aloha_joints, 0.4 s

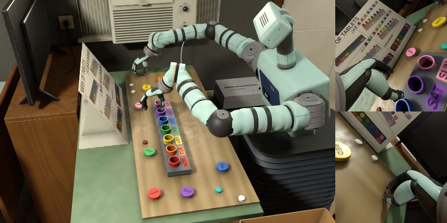R joints 67 89 -53 80 104 -57 27, 621 -488 20, -1 0 -100, 100 0 -1, 14, tips 13 27 103, 18 53 104, 3 54 104. L joints 102 27 -62 82 85 -96 85, 606 -75 85, 0 0 -100, -94 33 0, 52, tips 12 -7 104, 18 -72 105, 3 -71 105. Torso joints 136. Base. Camera 734 1069 871, -13 -81 -57, -99 17 -1
[1.779, 0.474, -1.074, 1.439, 1.485, -1.669, 1.485, 0.64, 0.012, -0.007, 0.104, 0.018, -0.072, 0.105, 0.003, -0.071, 0.105, 1.162, 1.553, -0.931, 1.399, 1.813, -0.998, 0.465, 0.17, 0.013, 0.027, 0.103, 0.018, 0.053, 0.104, 0.003, 0.054, 0.104, 0.136, 0.000, 0.000, 0.000]

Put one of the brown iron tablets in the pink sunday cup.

[1.709, 0.645, -1.038, 1.473, 1.504, -1.656, 1.416, 0.64, 0.012, -0.007, 0.104, 0.018, -0.072, 0.105, 0.003, -0.072, 0.105, 1.207, 1.572, -0.935, 1.411, 1.845, -1.053, 0.482, 0.00, 0.014, 0.033, 0.102, 0.017, 0.049, 0.103, 0.003, 0.052, 0.104, 0.136, 0.000, 0.000, 0.000]
